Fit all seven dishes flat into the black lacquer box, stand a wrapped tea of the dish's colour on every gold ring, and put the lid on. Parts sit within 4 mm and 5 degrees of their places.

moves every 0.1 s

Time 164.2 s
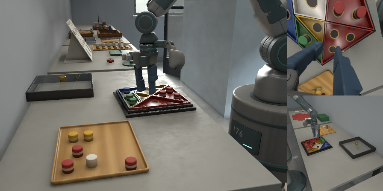C519 R506578484507600495579491439035e570448484

R464499447499511501500
R463499447499512501500
R463499447499512501500
R463498447499512501500
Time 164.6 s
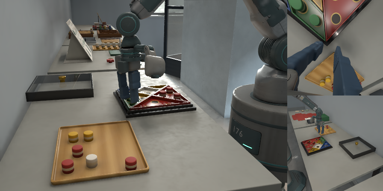C519 R490578462507600494567491426035e560455475

R464498447499512501500
R464499447499512501500
R463499447499512501500
R463499449499511501500
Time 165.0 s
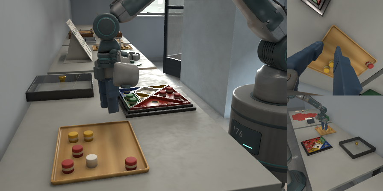C519 R475578439505600494553492416035e551465464

R467499454499510501500
R473500460499509501500
R483503474499506501500
R491507487499503501500
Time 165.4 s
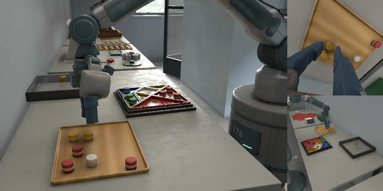C519 R463579422504600493542492410035e543476455

R497510496
R499510499
R501506501
hold
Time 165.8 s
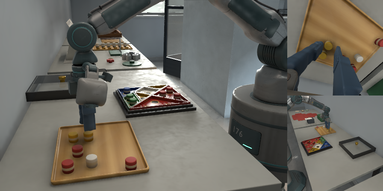C519 R462583421504600492541491409035e542479455

hold
R501499500
hold
hold
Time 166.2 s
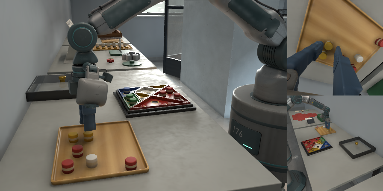C519 R462583421504600492541491409035e542478455

R500503501
R499507502
R499511502
R500512501
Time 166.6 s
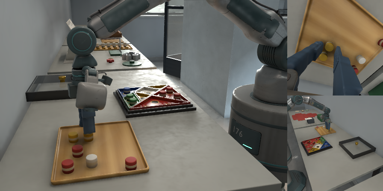C519 R462586421504600492541491409035e541480455

R501512500
R501509500
R501504500
R501501500
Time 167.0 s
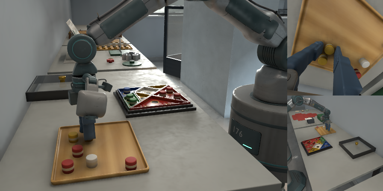C519 R461591421504600492541491409035e539482454

hold
R501499500500500500486
hold
hold
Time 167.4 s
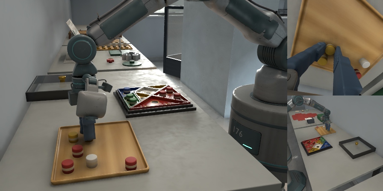C519 R461591421504600492541491409026e539482454

hold
hold
R501498500500500500494
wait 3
R501493501
R501485501
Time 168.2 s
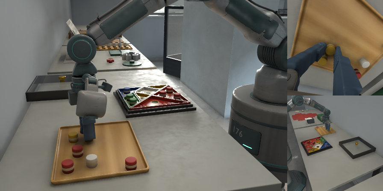C519 R461590421504600492541491409026e540482454

R503471503
R506463508
R513468523
R520481538
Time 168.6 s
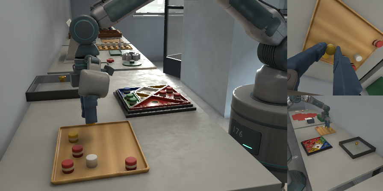C519 R464578426503600492541491409026e545474458

R527491550
R531496555
R532499558
R532500559
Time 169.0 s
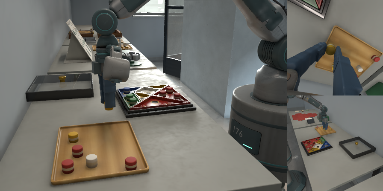C519 R475576449503600491541491409026e553461469

R532499559
R532498558
R531499558
R531499558
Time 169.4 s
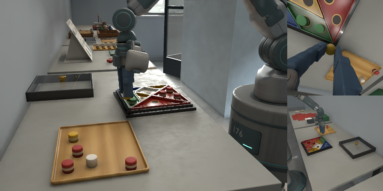C519 R488576474503600491541490409026e562453481

R532499559
R532499559
R532499559
R532499558
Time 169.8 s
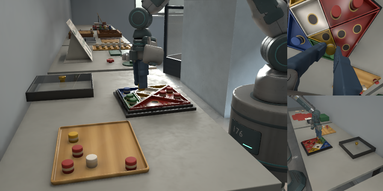C519 R501576499503600491541490409026e570449492

R532499558
R531499558
R529499554
R525499547
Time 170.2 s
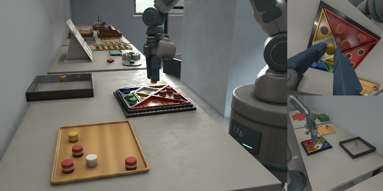C519 R513576523503599490541490409026e576447502

R517500532502500499500
R509502517
R503506506
R501509501
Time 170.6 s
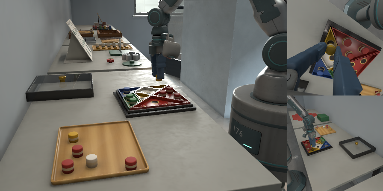C519 R518577532504600492541491409026e577448505

R501506500
hold
hold
R501499499
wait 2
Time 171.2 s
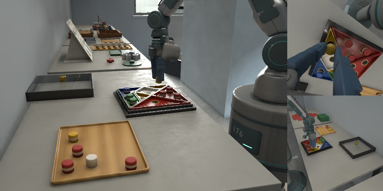C519 R518579532504600492541491409026e576448506

R501501499
R500505498
R500510498
R500512499
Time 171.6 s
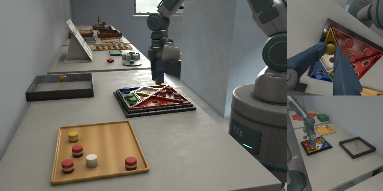C519 R518582532504600492541491409026e574449507

R501512499
R501511499
R501507500500500501500
R501503500
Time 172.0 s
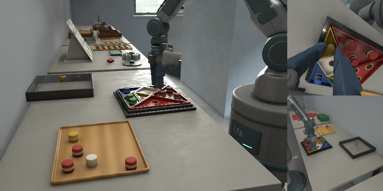C519 R517587532504600492541491409026e571451508

hold
hold
R501500499500500500510
R501500499500500500505
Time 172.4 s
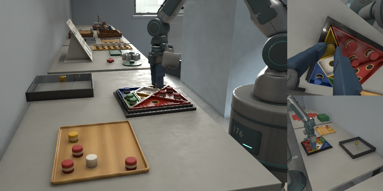C519 R517587532503600492541491409026e571451508

hold
hold
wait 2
R502493499
R501485498
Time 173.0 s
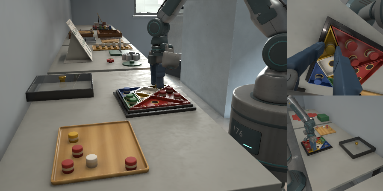C519 R517587532504600492541491409031e572451508

R498478493
R493478486
R484485471
R474494457500500500504
